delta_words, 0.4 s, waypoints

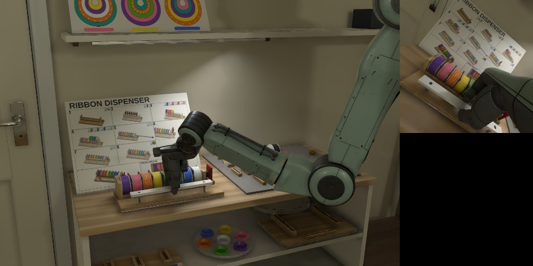R -81 488 1124, -4 99 13, -35 -13 93, 6, tips 20 38 148, 22 72 150, 8 54 76, -13 51 67. Base. Camera 542, 0 28 96, 100 0 0

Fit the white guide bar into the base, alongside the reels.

R right 1 down 2 tipaway 0 close 6t501509498i501491497m500500501r500499501 B500500500
